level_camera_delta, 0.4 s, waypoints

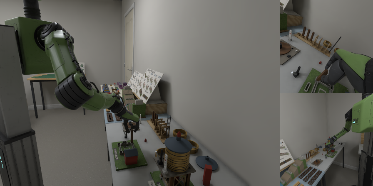R -33 428 777, 2 100 8, 97 -4 25, 11, tips 15 28 124, 15 65 126, 6 43 73, -10 40 66. Base. Camera 524, 1 26 97, 100 -3 0

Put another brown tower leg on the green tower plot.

R503464500497500496501t500500500i499499500m500500501r500500499 B500500500
